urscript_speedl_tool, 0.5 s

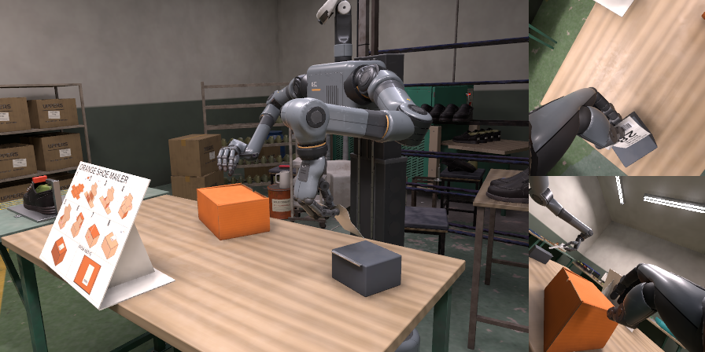R -145 304 1571, -10 67 -74, -13 -74 -66, 14, tips 17 31 124, 25 62 125, 6 63 125, -14 62 121. L 133 272 915, 61 71 34, 63 -70 34, 0, tips 17 -39 123, 24 -51 124, 6 -53 124, -13 -48 121. Base. Camera 1239, -1 21 98, 100 4 0

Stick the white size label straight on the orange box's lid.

speedl(in_tool([0.014, 0.016, 0.012, 0.07, -0.02, 0.02]), a=5) # right
rq_move(218) # right
set_thumb([0.000, 0.000, 0.000]) # right
set_index([0.000, 0.000, 0.000]) # right
set_middle([0.000, 0.000, 0.000]) # right
set_ring([0.000, 0.000, 0.000]) # right
speedl(in_tool([0.265, 0.028, -0.039, 0.09, -0.03, 0.04]), a=5) # left
rq_move(255) # left
set_thumb([0.000, 0.000, 0.000]) # left
set_index([0.000, 0.000, 0.000]) # left
set_middle([0.000, 0.000, 0.000]) # left
set_ring([0.000, 0.000, 0.000]) # left
set_base([0.000, 0.000, 0.000])
